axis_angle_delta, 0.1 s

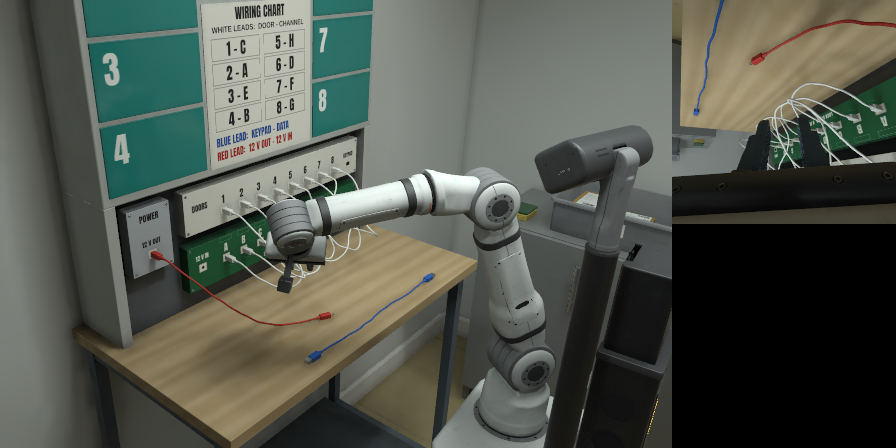R 459 259 184, 37 -59 -72, 86 52 1, 28. Base. Camera -236 1134 774, 52 -75 -41, -81 -58 2

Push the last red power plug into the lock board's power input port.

position: -1.7 -4.1 -3.6; rotation: 0.07 0.06 -1.00 10.3
base: 0.0 0.0 0.0
